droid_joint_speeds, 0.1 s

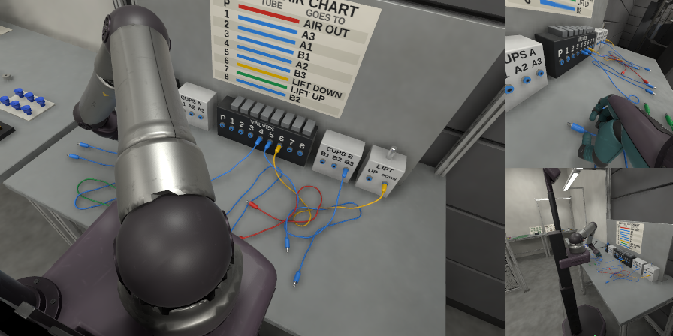R joints -43 81 29 68 108 -79 9, 441 375 905, 39 5 -92, 13 -99 0, 14, tips 17 27 106, 17 67 108, 6 44 74, -10 40 66, -22 39 59. Torso joints 882. Base. Camera -36 -107 1584, 61 22 -76, 42 -91 7

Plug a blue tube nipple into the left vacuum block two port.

[0.00, 0.22, -0.02, -0.33, 0.01, -0.01, -0.11, 0.86, 0.000, 0.000, 0.000, 0.000, 0.000, 0.000, 0.000, 0.000, 0.000, 0.000, 0.000, 0.000, 0.000, 0.000, 0.000, 0.000, 0.000, 0.000, 0.00]
